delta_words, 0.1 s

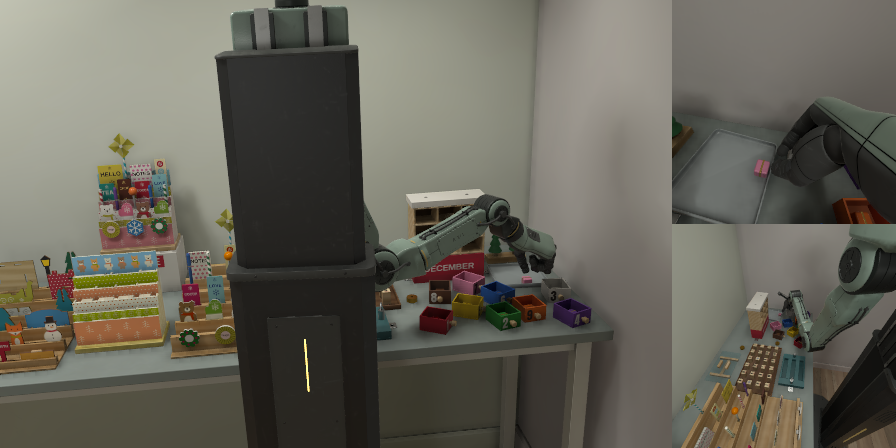R 489 715 1617, 5 91 41, 99 0 -11, 0, tips 20 42 149, 22 70 150, 8 53 90, -13 48 80. Base. Camera 781, -2 33 94, 100 5 0

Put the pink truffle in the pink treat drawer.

R left 1 close 1t500500500i500500500m500500500r500500499 B500500500
